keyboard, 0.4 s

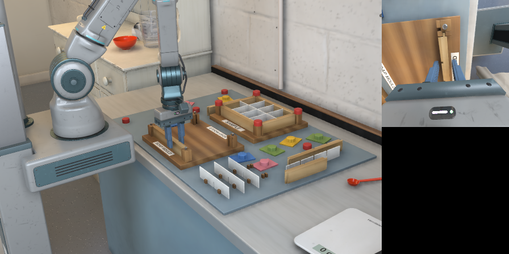R -85 686 1487, 1 100 0, -87 1 -50, 30. Base. Camera 742, -2 39 92, 100 5 0

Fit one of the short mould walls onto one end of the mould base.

> d14 r46 w29 e8
